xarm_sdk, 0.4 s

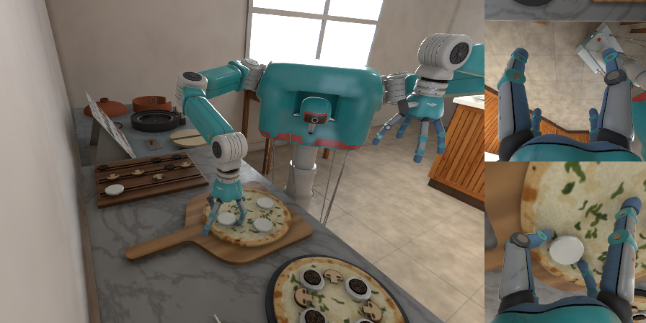R 542 -207 893, 0 0 -100, 30 95 0, 62, tips 0 -37 124, 92 0 112, 0 38 123, -95 0 110. L 435 217 1137, 0 0 -100, 0 -100 0, 126, tips 0 73 123, 73 0 123, 0 -73 123, -73 0 123. Base. Camera 1115 -53 1375, -87 -18 -46, -23 97 6
right.set_servo_cartesian([542.3, -206.6, 893.4, -179.8, 0.0, 162.5])
right.set_gripper_position(417)
right.move_thumb(0.0, -36.8, 123.5)
right.move_index(91.7, 0.0, 112.5)
right.move_middle(0.0, 38.4, 123.1)
right.move_ring(-94.8, 0.0, 109.9)
left.set_servo_cartesian([435.2, 216.5, 1137.2, 180.0, 0.1, 0.0])
left.set_gripper_position(850)
left.move_thumb(0.0, 72.7, 123.1)
left.move_index(72.8, 0.0, 123.1)
left.move_middle(0.0, -72.8, 123.1)
left.move_ring(-72.8, 0.0, 123.1)
base.move(0.0, 0.0, 0.0)

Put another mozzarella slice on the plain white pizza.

right.set_servo_cartesian([542.4, -207.3, 903.3, -179.8, 0.0, 162.5])
right.set_gripper_position(416)
right.move_thumb(0.0, -36.2, 123.5)
right.move_index(93.5, 0.0, 110.6)
right.move_middle(0.0, 38.0, 123.1)
right.move_ring(-96.7, 0.0, 107.8)
base.move(0.3, 0.0, 0.0)
